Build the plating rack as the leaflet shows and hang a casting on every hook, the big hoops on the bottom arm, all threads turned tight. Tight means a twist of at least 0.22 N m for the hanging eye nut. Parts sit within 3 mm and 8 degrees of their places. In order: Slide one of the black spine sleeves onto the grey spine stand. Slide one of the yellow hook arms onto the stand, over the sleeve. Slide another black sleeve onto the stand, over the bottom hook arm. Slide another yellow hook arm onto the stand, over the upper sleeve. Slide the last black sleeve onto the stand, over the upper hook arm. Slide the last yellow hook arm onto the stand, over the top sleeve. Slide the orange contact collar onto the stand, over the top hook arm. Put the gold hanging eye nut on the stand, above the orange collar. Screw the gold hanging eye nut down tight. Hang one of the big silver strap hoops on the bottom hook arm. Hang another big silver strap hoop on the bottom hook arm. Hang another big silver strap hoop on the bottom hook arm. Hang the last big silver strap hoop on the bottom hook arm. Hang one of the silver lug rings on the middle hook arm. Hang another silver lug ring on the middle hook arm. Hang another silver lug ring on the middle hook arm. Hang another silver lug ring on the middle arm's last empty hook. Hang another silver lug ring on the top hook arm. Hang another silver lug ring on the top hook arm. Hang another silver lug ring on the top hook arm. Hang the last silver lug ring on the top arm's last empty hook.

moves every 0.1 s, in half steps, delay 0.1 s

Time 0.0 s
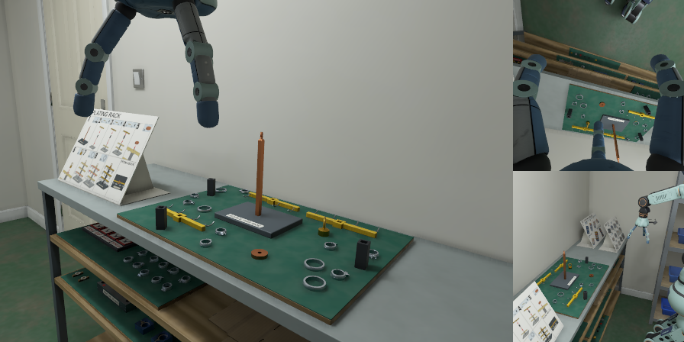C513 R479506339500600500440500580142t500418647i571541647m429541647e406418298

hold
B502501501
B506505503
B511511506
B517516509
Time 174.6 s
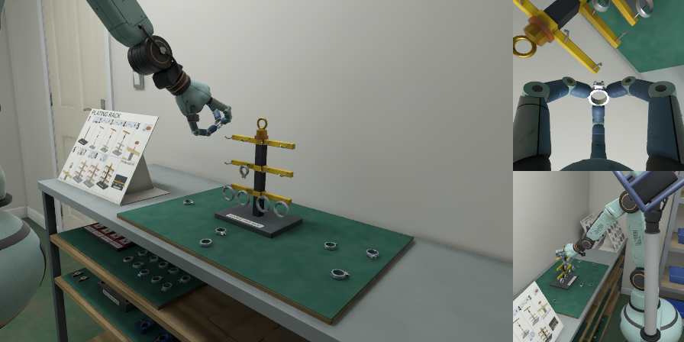C513 R480523479561558554424522561023t500481631i518510631m484509630e394421415

R558550411576516511500
R555570423576510520500
R553584435574506521500
R548588451561504518500
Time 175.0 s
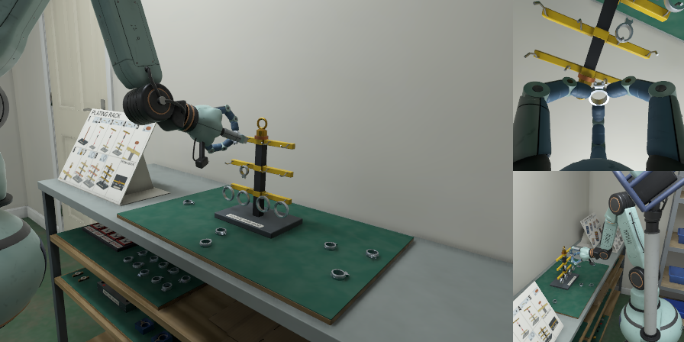C513 R492531460566527570433479571022t500481630i518510631m484509630e421432416

R542584471539500513500
R532564489520498506500
R522540501
R513520505
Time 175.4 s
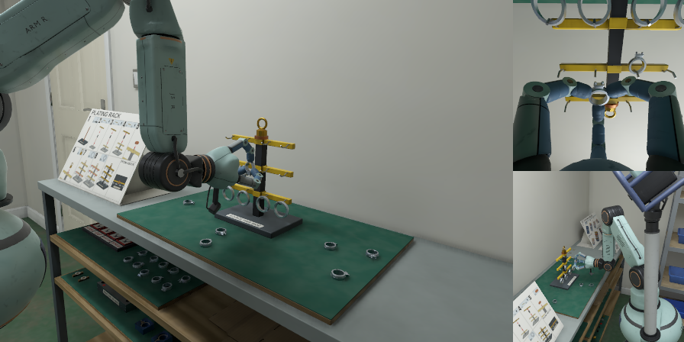C513 R501548453564510576437450559022t500481630i518510631m484509630e450457412

R506508504499500498500
hold
hold
hold
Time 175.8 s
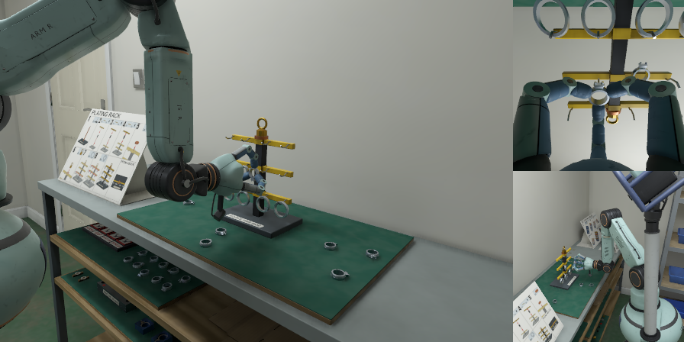C513 R503550453564509576437451559022t500481630i518510631m484509630e451458413

R510500511
R519502522500498500500
R523504525
R519506522501498502500
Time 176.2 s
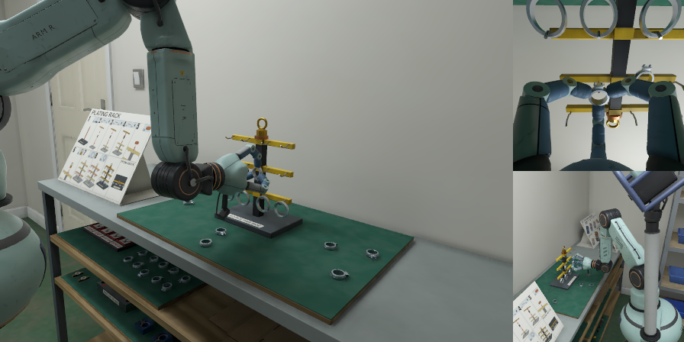C513 R505550457564509577436451559022t500481630i518510631m484509630e451458414

R516508519
R514510516
R510510513
R505510506
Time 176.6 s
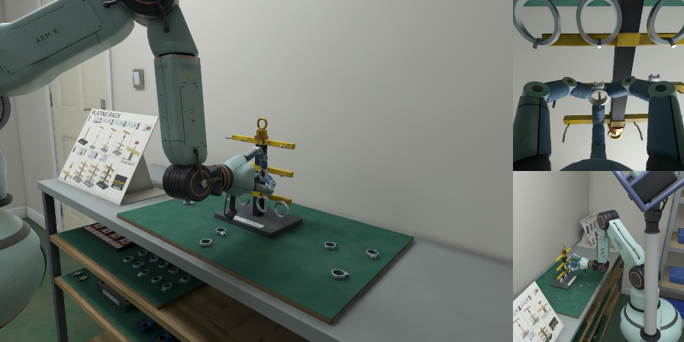C513 R509552461563509577436450558022t500481630i518510631m484509630e452461417

hold
R500502500
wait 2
Rt500509495i486491491m512493492
Rt500503498i495497497m505497497
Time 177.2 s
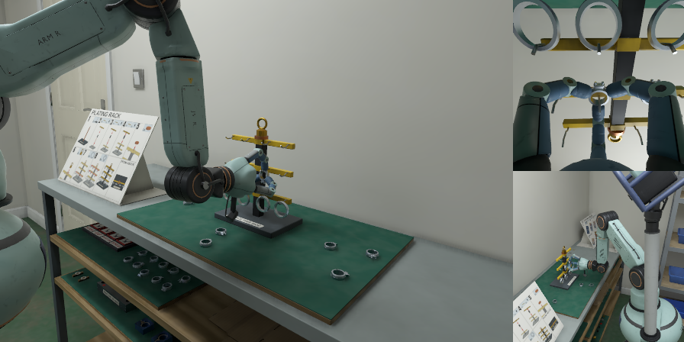C513 R509553461563509577436450558022t500481630i518510631m484509630e452462417

Rt500499500i501500500m499500500
Rt500497500i503501500m497502500
Rt500495500i504502500m496502500
Rt500493501i506503501m494504501
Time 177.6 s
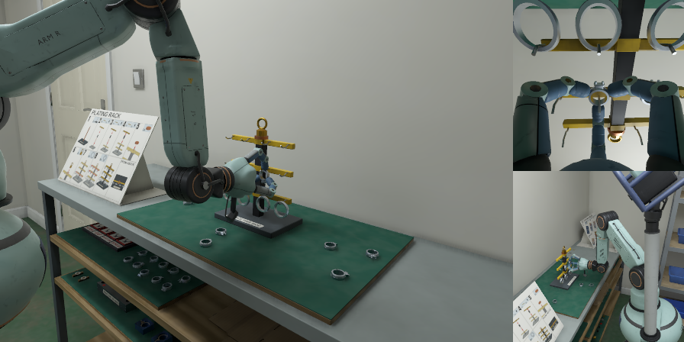C513 R509553461563509577436450558027t500479631i520511631m482510631e452462417

Ri504503501
Rm496502501
Rt500499501i501501501m498501501
hold
R498500496
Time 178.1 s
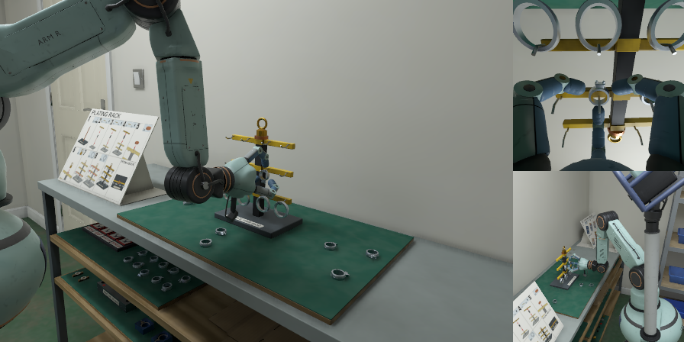C513 R509553461563509577436450558039t500472632i524514632m476513632e452462417

R490498487
R478494473
R463484455
R455476446
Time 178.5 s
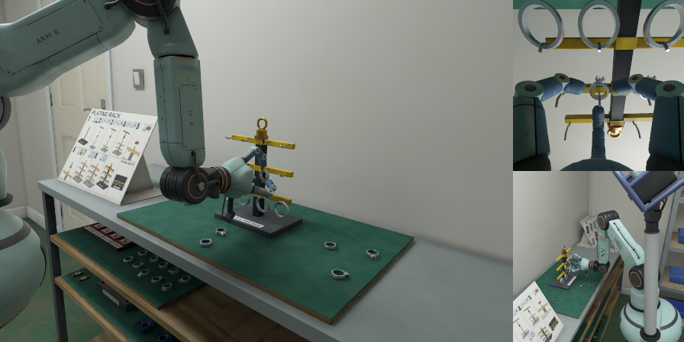C513 R507552458563509577436450558040t500472632i524514633m476514632e452461415

R462484456
R477496471
R489502485
hold
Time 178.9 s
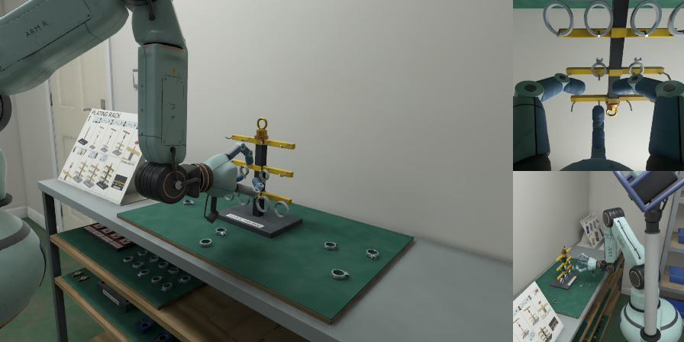C513 R498549448563509577436450559040t500472632i524514633m476514632e451457408

R500500500
hold
hold
B499498500
B498494500
